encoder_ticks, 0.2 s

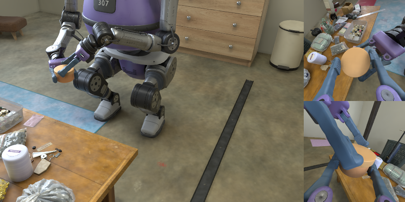R joints -3 8 -26 88 105 -27 78, 465 -1 212, 62 79 -5, 79 -62 -1, 67. L joints 6 4 -26 107 30 -66 150, 463 0 250, 43 -64 -64, -84 -55 -1, 75. Torso joints 9. Camera 1228 749 753, -76 -36 -54, -44 90 2
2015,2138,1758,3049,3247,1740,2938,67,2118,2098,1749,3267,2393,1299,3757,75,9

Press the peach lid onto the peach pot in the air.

2013,2134,1762,3045,3251,1736,2926,57,2121,2095,1751,3271,2395,1286,3764,65,9
